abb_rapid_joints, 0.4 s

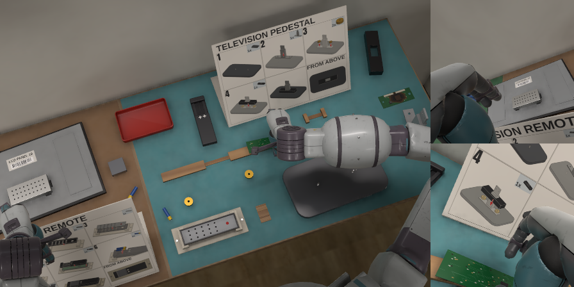R joints 140 76 -104 128 54 -85 89, 661 -390 41, -1 0 -100, 83 -56 0, 27, tips 24 25 134, 25 91 135, 9 54 92. L joints 112 47 -27 106 61 -115 33, 741 330 336, 0 0 -100, -100 0 0, 119, tips 21 14 152, 30 -130 154, 6 -130 154. Torso joints 257. Base. Camera 156 164 1757, 32 -21 -92, -61 -79 -3
T_ROB_R: MoveAbsJ [139.9,75.7,-104.0,128.0,54.4,-85.1,88.6], vmax, fine, tool0;
T_ROB_R: g_MoveTo 27.2;
T_ROB_R: Set_thumb [23.9,24.9,133.7];
T_ROB_R: Set_index [24.8,91.2,135.2];
T_ROB_R: Set_middle [8.9,53.9,92.2];
T_ROB_L: MoveAbsJ [112.2,46.5,-27.0,105.6,60.6,-115.1,33.2], vmax, fine, tool0;
T_ROB_L: g_MoveTo 119.0;
T_ROB_L: Set_thumb [21.4,13.5,151.9];
T_ROB_L: Set_index [29.9,-129.6,153.6];
T_ROB_L: Set_middle [5.8,-130.1,154.5];
Set_torso [256.8];
Set_base [0.0,0.0,0.0];

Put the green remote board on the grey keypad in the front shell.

T_ROB_R: MoveAbsJ [137.8,75.5,-104.5,128.2,52.4,-84.1,90.0], vmax, fine, tool0;
T_ROB_R: g_MoveTo 27.3;
T_ROB_R: Set_thumb [23.9,24.7,133.7];
T_ROB_R: Set_middle [8.9,53.9,92.3];
Set_base [-0.1,0.0,0.0];
